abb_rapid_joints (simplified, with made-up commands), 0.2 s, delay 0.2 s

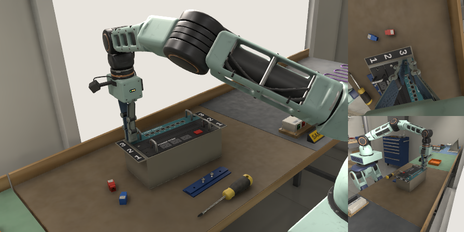R joints -34 63 -54 60 47 77 84, 662 110 130, 0 0 -100, 99 -10 0, 9. Torso joints 393. Base. Camera -154 602 639, 70 -57 -44, -65 -76 -6
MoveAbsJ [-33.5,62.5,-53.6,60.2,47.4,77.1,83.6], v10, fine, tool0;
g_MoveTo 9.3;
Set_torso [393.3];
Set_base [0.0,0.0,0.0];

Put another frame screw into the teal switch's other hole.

g_MoveTo 24.3;
Set_base [0.2,0.0,0.0];
